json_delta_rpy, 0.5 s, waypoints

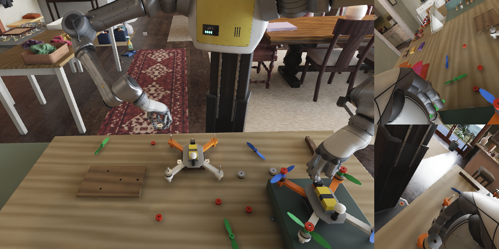R 341 -198 943, 0 0 -100, -49 87 0, 18, tips 16 32 134, 25 67 135, 6 65 135, -11 47 60. L 496 395 1040, 1 0 -100, -77 64 0, 31, tips 15 -27 134, 25 -74 135, 7 -74 135, -11 -44 71. Base. Camera 1029 220 1532, -74 -31 -59, -37 93 -3

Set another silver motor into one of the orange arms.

{"right": {"position": {"x": -10.6, "y": 42.8, "z": -21.9}, "rotation": {"roll": 0.4, "pitch": 0.2, "yaw": 0.0}, "grip": 0.03, "thumb": {"thumb_x": 0.0, "thumb_y": 20.0, "thumb_z": -7.0}, "index": {"index_x": -1.8, "index_y": -11.9, "index_z": -4.0}, "middle": {"middle_x": -0.5, "middle_y": -8.7, "middle_z": -4.1}, "ring": {"ring_x": 0.0, "ring_y": 0.1, "ring_z": 0.0}}, "left": {"position": {"x": 0.0, "y": 0.4, "z": -0.1}, "rotation": {"roll": -0.1, "pitch": 0.0, "yaw": 0.0}, "thumb": {"thumb_x": -0.3, "thumb_y": 0.7, "thumb_z": -0.1}, "index": {"index_x": 0.0, "index_y": 0.7, "index_z": 0.0}, "middle": {"middle_x": 0.0, "middle_y": -0.6, "middle_z": 0.0}, "ring": {"ring_x": -0.3, "ring_y": 0.1, "ring_z": -0.6}}}
